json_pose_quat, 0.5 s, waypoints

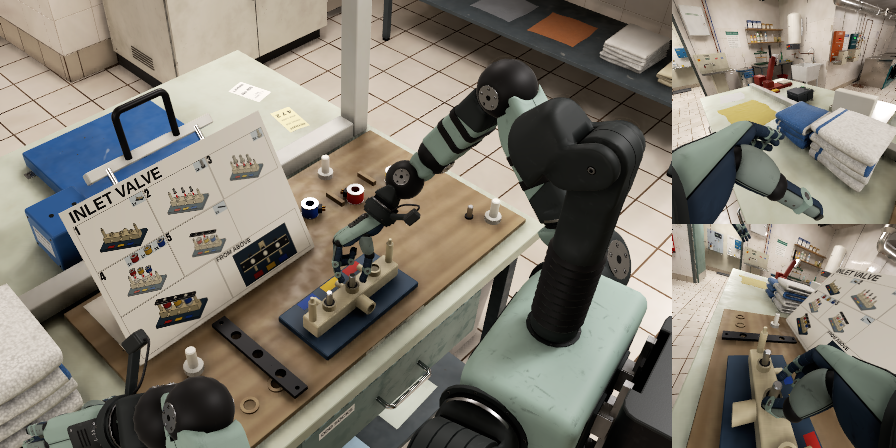R 438 -98 90, -31 43 -85, 75 66 6, 16, tips 12 19 105, 13 58 105, 6 37 58, -8 34 54. L 480 441 275, 63 -31 -71, -44 -90 1, 81, tips 13 10 103, 18 -89 104, 3 -90 105, -11 -90 102. Camera -71 648 1060, 43 -59 -68, -81 -59 0
{"right": {"position": [0.438, -0.098, 0.090], "rotation": [0.235, -0.390, -0.880, -0.138], "gripper": 0.016, "thumb": [0.012, 0.019, 0.105], "index": [0.013, 0.058, 0.105], "middle": [0.006, 0.037, 0.058], "ring": [-0.008, 0.034, 0.054]}, "left": {"position": [0.480, 0.441, 0.275], "rotation": [0.088, 0.902, -0.208, 0.368], "gripper": 0.081, "thumb": [0.013, 0.010, 0.103], "index": [0.018, -0.089, 0.104], "middle": [0.003, -0.090, 0.105], "ring": [-0.011, -0.090, 0.102]}}

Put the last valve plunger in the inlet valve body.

{"right": {"position": [0.434, -0.126, 0.130], "gripper": 0.017, "index": [0.013, 0.060, 0.105], "middle": [0.006, 0.037, 0.062], "ring": [-0.008, 0.034, 0.055]}}
